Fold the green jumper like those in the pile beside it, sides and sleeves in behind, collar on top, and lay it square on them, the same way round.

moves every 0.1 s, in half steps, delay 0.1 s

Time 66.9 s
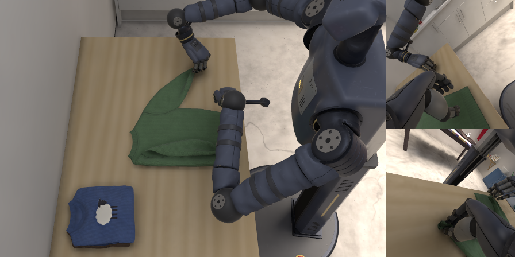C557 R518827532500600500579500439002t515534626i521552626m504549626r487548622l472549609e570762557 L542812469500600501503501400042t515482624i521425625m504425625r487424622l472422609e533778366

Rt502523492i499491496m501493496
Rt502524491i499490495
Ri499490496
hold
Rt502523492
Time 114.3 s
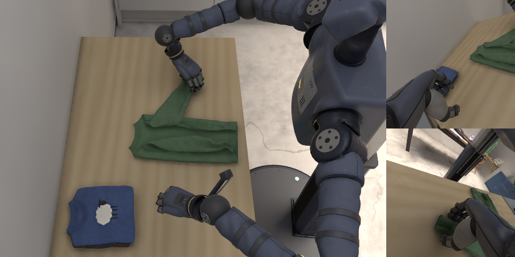C557 R510828513500600500584500445043t515518624i521575626m504576625r487576622l472575609e558764548 L500791371500599514588507453040t515480624i521425626m504426625r487425621l473423609e578729299

Rt500504500i500494500m500495500r500495500l500494500
Ri500494500m500495500r500495500l500495500
Rt499504500i500494500m500495500r500495500l500495500
Rt499504500i500494500m500495500r500495500l500495500
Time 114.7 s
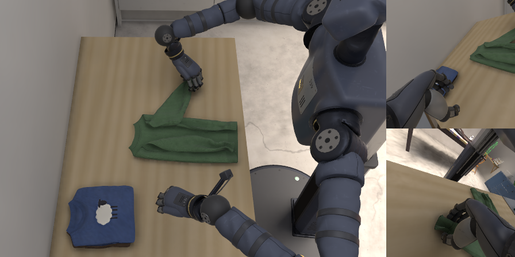C557 R510828513500600500584500445032t515522624i521568626m504570625r487570622l472568609e558764548 L500791371500599514588507453040t515480624i521425626m504426625r487425621l473423609e578729299

R500502500t500504500i500494500m500495500r500495500l500495500
Rt500504500i500493500m500494500r500495500l501495500
R498504501t500504500i500493500m500494500r500495500l501495500
R498504501t500504500i500493499m500494500r500495500l500495500
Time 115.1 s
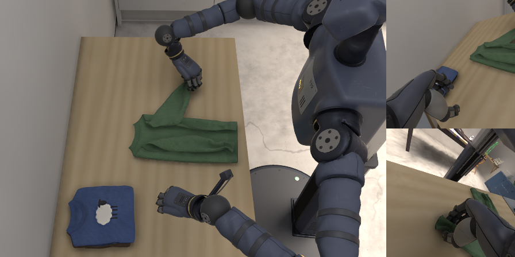C557 R510827512500600500584500445021t515526624i521562626m504563626r487564622l473562609e558764547 L500791371500599514588507453040t515480624i521425626m504426625r487425621l473423609e578729299

Rt500505500i500491499m500494500r500495500l500496500
Rt500505500i500492499m500494500r500495500l500496500
Rt500505500m500494500r500495500l500495500
Rt500506500i500494500m500494500r500495500l500495500
